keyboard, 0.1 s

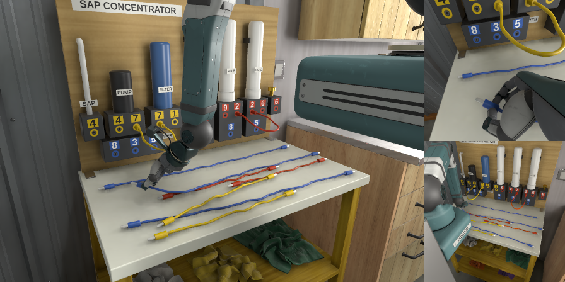R -185 366 676, -62 73 -29, -8 31 95, 0, tips 18 35 106, 19 58 107, 6 44 65. Camera 404, 0 32 95, 100 -1 0

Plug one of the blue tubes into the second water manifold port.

> d7 f1 w5 k2 e3 x1
